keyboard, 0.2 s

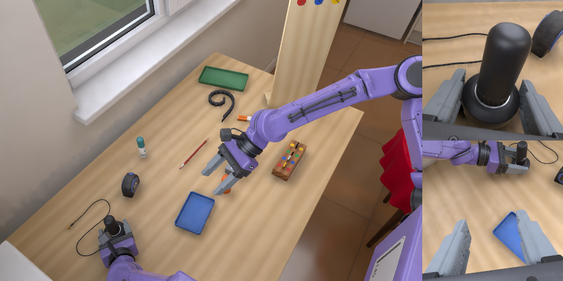R 11 730 456, -65 67 -35, -47 0 88, 56. L -290 947 416, -39 42 82, 90 -1 43, 64. Base. Camera 970, 1 78 63, 100 -1 0

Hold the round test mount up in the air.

L> x10
